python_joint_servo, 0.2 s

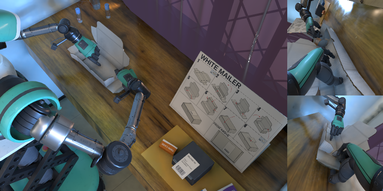R joints 43 56 -52 98 112 -45 -69, 489 -132 28, 14 33 -93, 21 91 35, 30, tips 16 16 107, 16 78 108, 6 43 74, -10 40 66, -21 39 60. L joints 34 38 -38 105 66 -63 -62, 495 87 16, 34 -2 -94, 2 100 -1, 48, tips 14 -5 124, 15 -92 125, 6 -44 74, -10 -40 66, -21 -39 59. Torso joints 210. Base. Camera -26 -786 1185, 39 39 -84, 70 -71 0
right.servo_j([0.749, 0.980, -0.900, 1.707, 1.946, -0.783, -1.212])
right.gripper.move(0.030)
right.move_thumb(0.016, 0.016, 0.107)
right.move_index(0.016, 0.078, 0.108)
right.move_middle(0.006, 0.043, 0.074)
right.move_ring(-0.010, 0.040, 0.066)
right.move_little(-0.021, 0.039, 0.060)
left.servo_j([0.602, 0.661, -0.659, 1.828, 1.149, -1.105, -1.075])
left.gripper.move(0.048)
left.move_thumb(0.014, -0.005, 0.124)
left.move_index(0.015, -0.092, 0.125)
left.move_middle(0.006, -0.044, 0.074)
left.move_ring(-0.010, -0.040, 0.066)
left.move_little(-0.021, -0.039, 0.059)
torso.move(0.210)
base.move(0.000, 0.000, 0.000)

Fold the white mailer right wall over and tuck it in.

right.servo_j([0.775, 0.999, -0.896, 1.816, 1.882, -0.745, -1.149])
right.gripper.move(0.029)
right.move_index(0.016, 0.077, 0.108)
right.move_middle(0.006, 0.043, 0.075)
right.move_ring(-0.010, 0.040, 0.065)
right.move_little(-0.021, 0.039, 0.059)
left.servo_j([0.587, 0.652, -0.670, 1.795, 1.151, -1.090, -1.092])
left.gripper.move(0.033)
left.move_thumb(0.030, -0.012, 0.124)
left.move_index(0.017, -0.085, 0.126)
left.move_middle(0.006, -0.044, 0.075)
